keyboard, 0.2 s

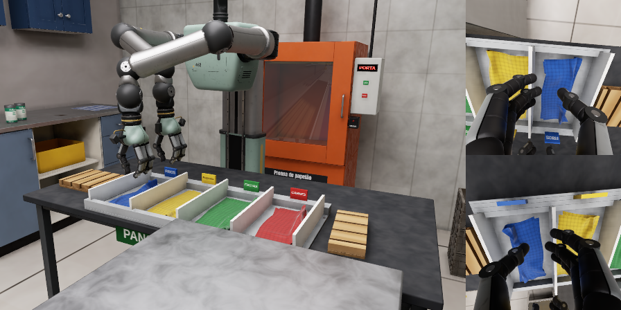R -221 335 1262, 7 100 -3, 89 -8 -45, 25, tips 0 -33 145, 23 20 147, 0 10 147, -23 20 147. L -304 334 1099, 2 100 -1, -89 3 45, 25, tips 0 33 145, 23 -20 147, 0 -10 147, -23 -20 146. Base. Camera 460, 0 25 97, 100 -1 0

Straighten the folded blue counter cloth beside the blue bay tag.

R> a14 f8 i1 j1 L> a13 f8 w1 i1 j1 x1
